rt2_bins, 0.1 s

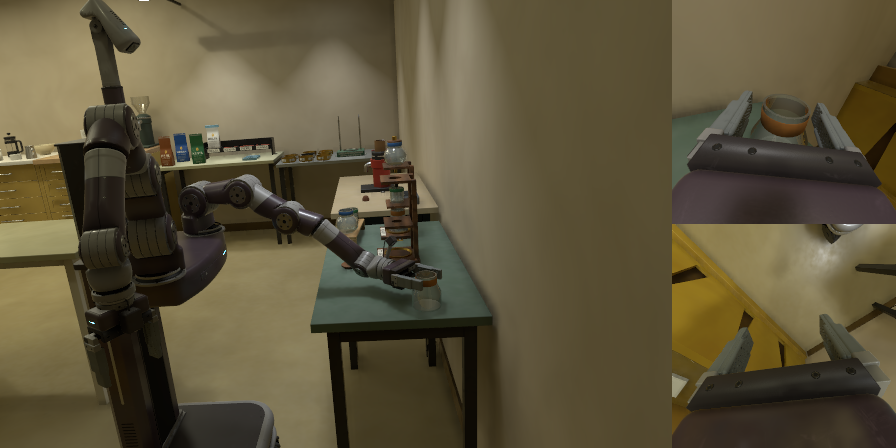R 139 -536 849, 0 1 -100, 52 85 1, 94. L 743 -65 782, 76 -65 1, -65 -76 1, 84. Base. Camera 582 -1294 1303, -6 96 -27, 100 4 -8

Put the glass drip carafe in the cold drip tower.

0 128 128 128 128 128 128 0 128 128 128 128 128 128 122 128 128 128
